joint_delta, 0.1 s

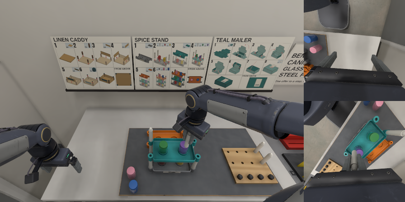R joints -25 15 -6 107 -19 66 73, 392 -149 286, 0 -1 -100, 71 70 -1, 18. L joints -9 -1 -30 124 -25 52 -7, 298 348 217, 0 0 -100, 0 100 0, 110. Torso joints 586. Base. Head 0 41. Camera 56 1 788, 75 0 -66, 0 -100 0

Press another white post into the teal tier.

R447538529474513511571482 L500500500500501500499500 E499500
